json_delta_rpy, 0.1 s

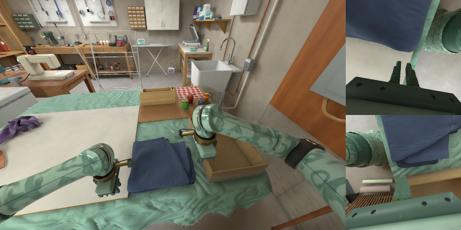R 400 -149 953, 0 1 -100, 100 3 0, 0. L 382 183 851, 0 0 -100, -100 -2 0, 14. Base. Head -8 38. Camera 155 -12 1377, 78 -11 -62, -14 -99 0

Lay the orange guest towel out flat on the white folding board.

{"left": {"position": {"x": 2.2, "y": 4.8, "z": 8.6}, "grip": 0.18}}
